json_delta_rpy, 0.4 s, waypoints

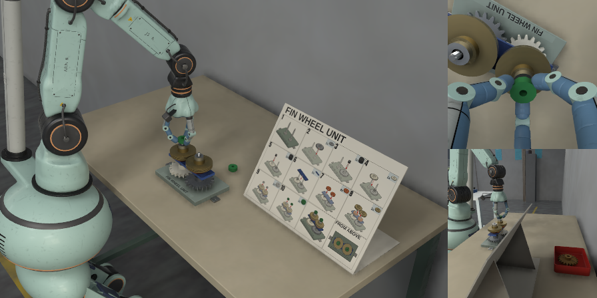R 295 -94 989, -1 0 -100, 5 100 0, 24, tips 0 -19 146, 18 10 146, -17 10 147. Base. Camera -530 -1317 1883, 53 66 -54, 78 -62 1

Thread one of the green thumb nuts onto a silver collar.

{"arm": {"position": {"x": 0.6, "y": 0.8, "z": -0.6}, "rotation": {"roll": 0.0, "pitch": 0.0, "yaw": -54.8}, "grip": 0.06, "thumb": {"thumb_x": 0.0, "thumb_y": 10.3, "thumb_z": -4.3}, "index": {"index_x": -13.8, "index_y": -6.2, "index_z": -6.9}, "middle": {"middle_x": 13.6, "middle_y": -8.4, "middle_z": -6.9}}, "base": {"forward": 0.0, "left": 0.2, "turn_left": 0.0}}
